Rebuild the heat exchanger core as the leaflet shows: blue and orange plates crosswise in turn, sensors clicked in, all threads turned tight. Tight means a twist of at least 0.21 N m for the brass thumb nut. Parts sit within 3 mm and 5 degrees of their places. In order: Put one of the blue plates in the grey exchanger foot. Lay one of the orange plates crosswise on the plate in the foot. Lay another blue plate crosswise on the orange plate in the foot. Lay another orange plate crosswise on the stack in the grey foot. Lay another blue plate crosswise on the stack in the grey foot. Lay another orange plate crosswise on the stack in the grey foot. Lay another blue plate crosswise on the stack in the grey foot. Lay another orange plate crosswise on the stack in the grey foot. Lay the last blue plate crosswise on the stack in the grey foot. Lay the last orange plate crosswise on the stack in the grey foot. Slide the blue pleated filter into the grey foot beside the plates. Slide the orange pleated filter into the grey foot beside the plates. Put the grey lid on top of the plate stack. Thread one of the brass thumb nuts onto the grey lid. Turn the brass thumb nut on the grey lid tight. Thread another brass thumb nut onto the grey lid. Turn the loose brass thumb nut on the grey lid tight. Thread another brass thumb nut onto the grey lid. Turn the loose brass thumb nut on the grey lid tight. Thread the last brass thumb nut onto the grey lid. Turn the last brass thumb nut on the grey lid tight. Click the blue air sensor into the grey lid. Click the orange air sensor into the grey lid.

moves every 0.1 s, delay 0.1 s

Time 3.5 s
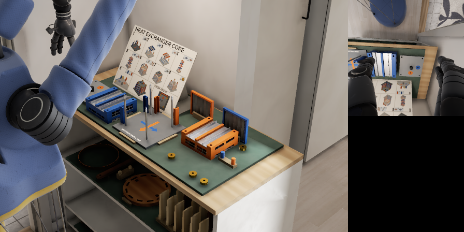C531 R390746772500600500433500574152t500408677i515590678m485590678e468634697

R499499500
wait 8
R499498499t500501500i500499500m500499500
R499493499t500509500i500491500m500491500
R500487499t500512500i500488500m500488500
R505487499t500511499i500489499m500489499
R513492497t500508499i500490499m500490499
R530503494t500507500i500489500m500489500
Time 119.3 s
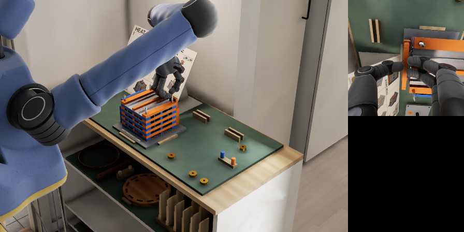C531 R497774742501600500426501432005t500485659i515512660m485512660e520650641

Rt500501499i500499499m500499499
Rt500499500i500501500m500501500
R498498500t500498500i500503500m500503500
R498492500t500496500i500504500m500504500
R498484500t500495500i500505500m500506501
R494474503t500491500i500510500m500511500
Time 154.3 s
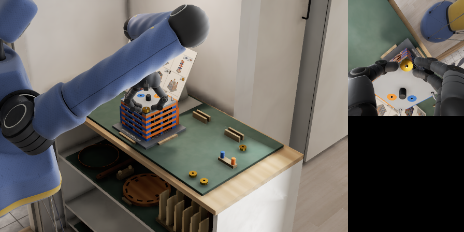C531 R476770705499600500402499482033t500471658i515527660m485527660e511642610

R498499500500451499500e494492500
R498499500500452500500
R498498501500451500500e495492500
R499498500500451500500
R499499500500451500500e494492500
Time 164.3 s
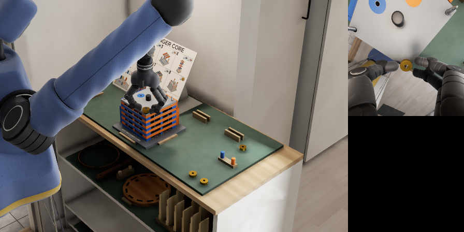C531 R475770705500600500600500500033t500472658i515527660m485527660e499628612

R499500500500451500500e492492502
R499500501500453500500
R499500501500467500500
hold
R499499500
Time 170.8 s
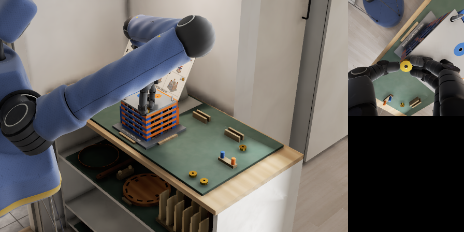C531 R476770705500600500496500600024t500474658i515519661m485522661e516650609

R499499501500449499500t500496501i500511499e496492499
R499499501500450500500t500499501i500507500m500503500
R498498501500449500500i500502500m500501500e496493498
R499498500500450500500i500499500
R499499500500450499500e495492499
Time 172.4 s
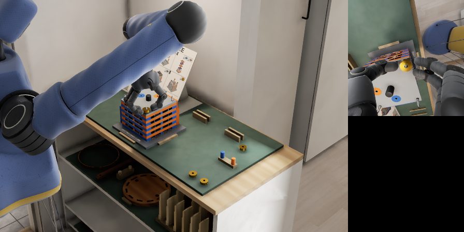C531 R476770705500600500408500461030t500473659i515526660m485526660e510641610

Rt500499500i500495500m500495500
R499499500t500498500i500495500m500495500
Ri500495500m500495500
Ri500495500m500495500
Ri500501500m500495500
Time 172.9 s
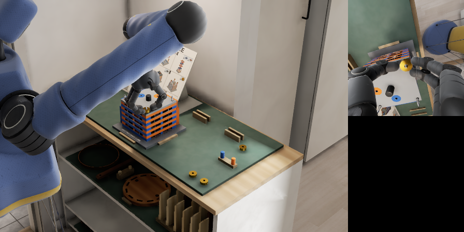C531 R475770705500600500408500461023t500473659i515519661m485517661e510641610

Rt500505498i500497498m500498498
Rt500512495i500492496m500493496
Rt500517491i500487493m500488492
Rt500517491i500485492m500486492
R499499501500503500500t500517492i500483492m500484492
R499499501500520500500
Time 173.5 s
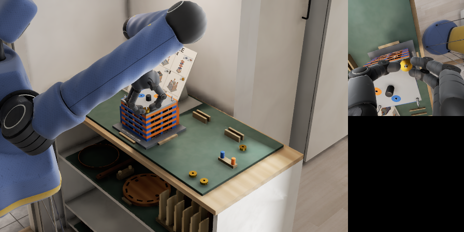C531 R476770705500600500407500463019t500477658i515519660m485517660e510641610

R499499501500537500500
R499499501500531500500
hold
Ri500486491m500482490
hold
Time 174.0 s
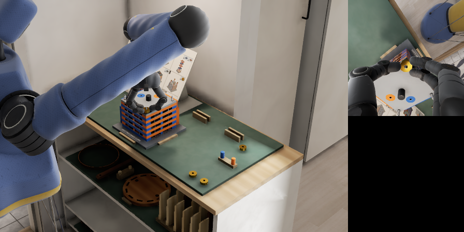C531 R476770704500600500400500497018t500477658i515517661m485519661e512644609

R499499503500503500500
R499499503500519500500e501502500
R499500503500537500500
R499500503500532499500
R499499503500516500500
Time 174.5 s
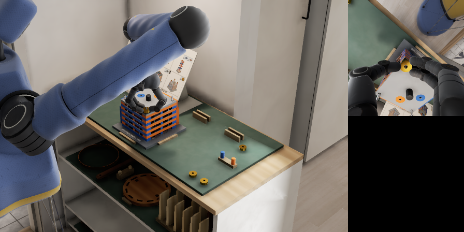C531 R475770704500600500406500533018t500477658i515516661m485520661e513645610

R499499503500505500500
hold
R500499504500503500500
R500499504500518500500m500480489e502503499
R500499504500537500500e504506499
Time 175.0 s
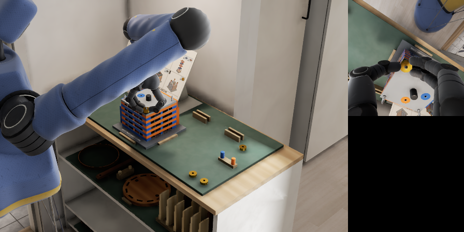C531 R475770704500600500409500542018t500477657i515515661m485520662e513645610

R500499504500534500500
R501499504500518500500i500489492m500482490
hold
R501498505501502500500
hold
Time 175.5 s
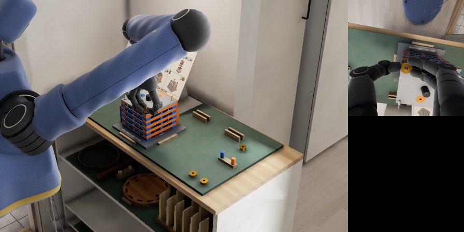C531 R475770704500600499426501567016t500478658i515512660m485520661e514647610

Rt500514493i500492494m500484493
Rt500507497i500496497m500492497
R502497505t500499500i500501500m500499500
Rt500498500i500502500m500501500
R502496504t500497500i500504500m500502500
R502491505t500496500i500505500m500503500
R502484505t500491501i500517499m500509499
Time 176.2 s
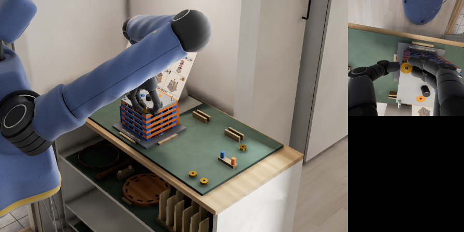C531 R475769705500600500426500567024t500474658i515516661m485524662e514647609

R504476501500497500500t500494500i500520498m500509498
R507475490500491500500t500497501i500516499m500505499
R515481477500481500500i500506500e496490466
R524491465500470500500i500499501m500499500e498495456
R530498459500463500500e500500451
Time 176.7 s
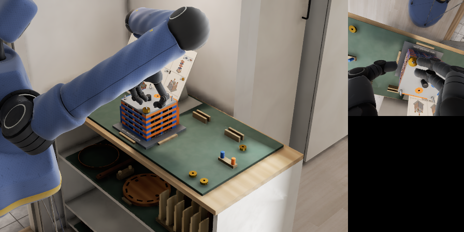C531 R482760697500600501411500545040t500469659i515532660m485530660e511641595

R532500458499461500500e500503451
R531499459499462499500e498504453
R530499460499462499500e497505454
R529498460499463499500e496505455
R529499460499463499500e491499458
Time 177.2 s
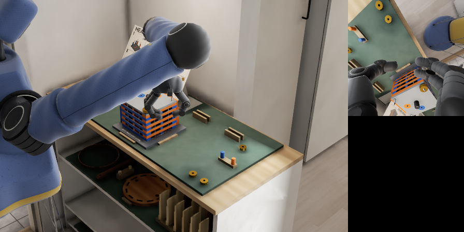C531 R500760675500600501403500478038t500469659i515530660m485530660e510643570

R529501460500463499500e489499460
R529505461500463499500e492505461
R530517460499463499500e498515464
R530530461499463499500e502522469
R530541460499463499500e505527470
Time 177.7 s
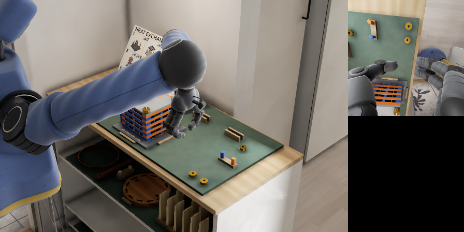C531 R516768654499600501438500421038t500469659i515530660m485530660e507648550

R529548460499463499500e507531472
R526552463500466499500e507532476
R519555472500475499500
R511549483500484499500
R504534493
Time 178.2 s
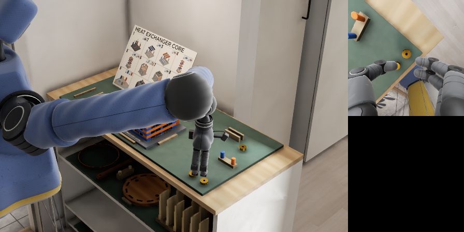C531 R529795637499600500485500401038t500469659i515530660m485530660e511663540

R500516500e507517499
R498505501e504512498
R498501500500500499500e502507498
Re501504499
R499498501
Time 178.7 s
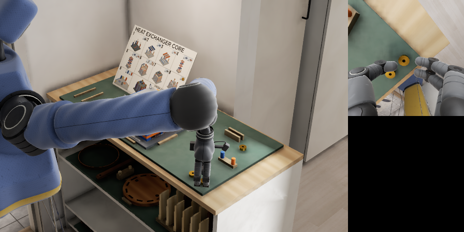C531 R529800637500600500487500401038t500469659i515530660m485530660e513667540

hold
hold
R500505504e505512501
R502512506e510524502
R502516505499500500500e512532499
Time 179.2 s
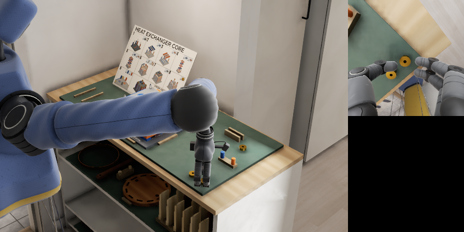C531 R530802638500600500487500401038t500469659i515530660m485530660e515671540

R500514502e510532496
R498508500
hold
hold
hold
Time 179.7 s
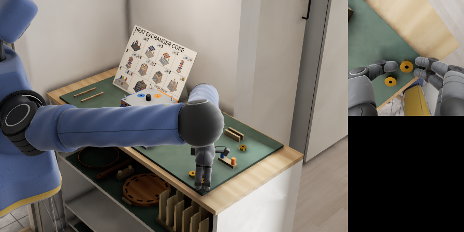C531 R530806639500600500487500401038t500469659i515530660m485530660e518679540

Rt500504500i500496500m500496500
Ri500495500m500495500
Rt500504500i500495500m500495500
Rt500503500i500495500m500495500
Ri500495500m500495500
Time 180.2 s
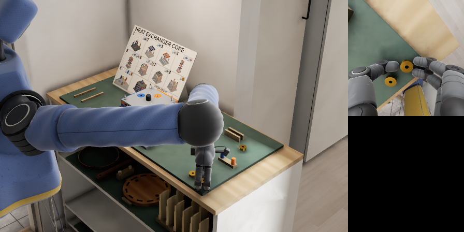C531 R530806639500600500487500401029t500474659i515524660m485525660e518679540

Rt500502500i500495500m500495500
Rt500503500i500495500m500495500
Rt500504500i500495500m500495500
Rt500499500i500501500m500495500
Rt500501499i500499499m500499499
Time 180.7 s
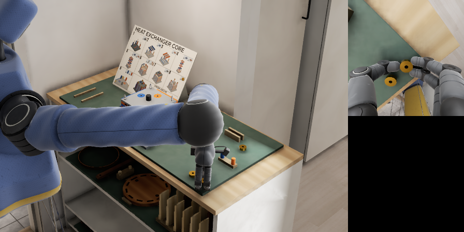C531 R530806639500600500487500401021t500476659i515520661m485518661e518679539

Rt500503498i500496498m500498498
Rt500507497i500494498m500497498
Rt500505498i500496499m500497499
Rt500505498i500495498m500496499
R499497500t500505498
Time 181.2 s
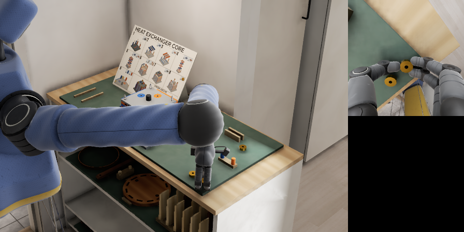C531 R530806639500600500487500401019t500477658i515519660m485518660e518679540

R499496501
R499495501
R499491501m500496498
R498484501t500506498i500494498
R496468506500497500500
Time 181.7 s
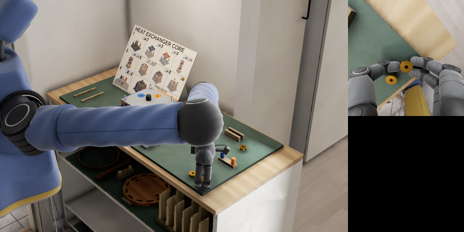C531 R530803639500600500487500401019t500477658i515519660m485517660e517678539

R493451515500493500500e493476504
R486440531500486500500t500506497i500494497e495466519
R479437545500479500500t500507497i500493497m500495498e496458534
R474437555499474500500
R473441558499472500500
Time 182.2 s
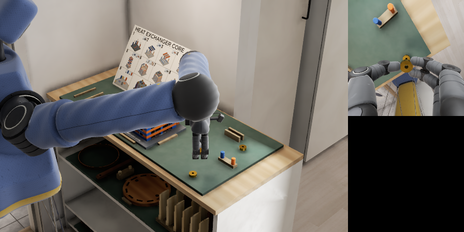C531 R521771659501600500520499402019t500477658i515519660m485517660e514659551

R473455559500471501500e498467550
R473471558500471501500e499474552
R473486557500472501500e501483555
R472494558500472501500e502489556
R472498558501472501500e501492556
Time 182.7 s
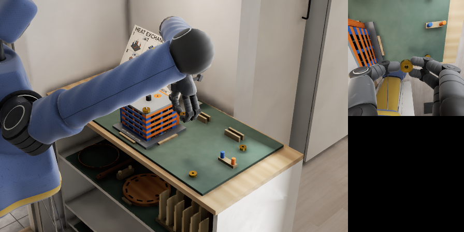C531 R508761685500600499562499422019t500477658i515519660m485517660e513645581

R472498559501471500500e499493557
R472499558501471500500e496494557
R473499557501472500500e493495556
R473499557501473500500e491495555
R473498557501472500500e488496556
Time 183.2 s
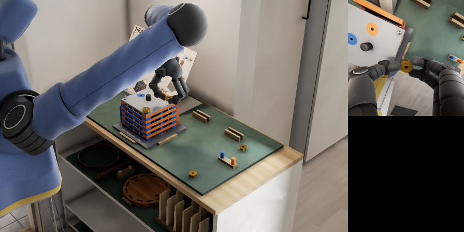C531 R493761718500600499594499467019t500477658i515519660m485517660e509640612

R473499558501472500500e486497556
R473499557501472500500e483498554
R474499554501474500500e481498551
R476500549501476500500
R483504534501483500500
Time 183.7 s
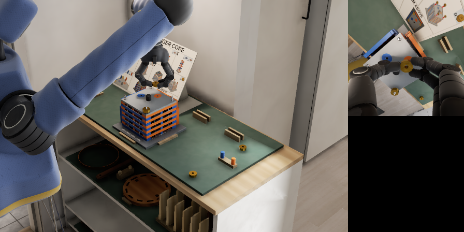C531 R480762746500600499599500514019t500477658i515519660m485517660e499638641

R490508520501490500500
R496506508501496500500
hold
hold
hold
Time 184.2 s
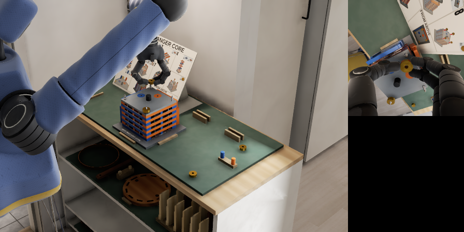C531 R479764749500600500598500520019t500477658i515519660m485517660e497639646

R498501503500496500500
R497502505500491500500
R497502508500486500500
R496502510500483500500
R497503508500487500500
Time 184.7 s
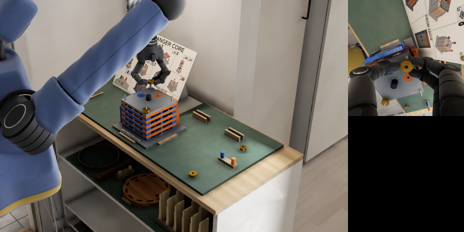C531 R478765752500600500593500537019t500477658i515519660m485517660e495639649

R498504504501494500500
R499505501501498500500
R499507500
R498508501
R498509501500501499500
